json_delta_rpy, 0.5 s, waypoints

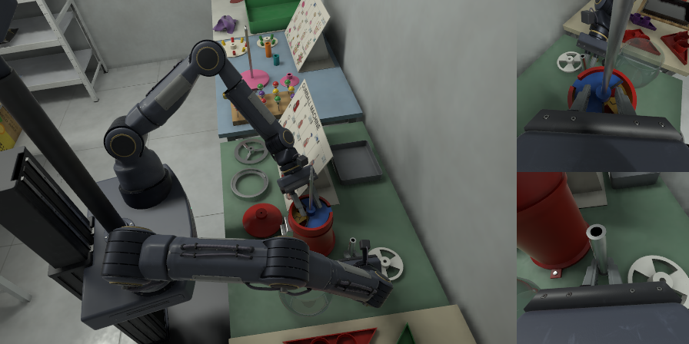R 619 -199 40, 14 75 -64, 98 -18 0, 16. L 531 -82 178, 15 -75 -64, -98 -20 0, 45. Base. Camera 299 -638 1050, 11 65 -75, 96 -27 -10

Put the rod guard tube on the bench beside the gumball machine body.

{"right": {"position": {"x": 0.2, "y": 0.0, "z": 0.0}, "rotation": {"roll": 0.4, "pitch": -0.2, "yaw": 0.0}, "grip": 0.36}, "left": {"position": {"x": 0.4, "y": 0.0, "z": 0.4}, "rotation": {"roll": 0.0, "pitch": 0.0, "yaw": 0.3}, "grip": 0.05}, "base": {"forward": -0.1, "left": 0.0, "turn_left": 0.0}}
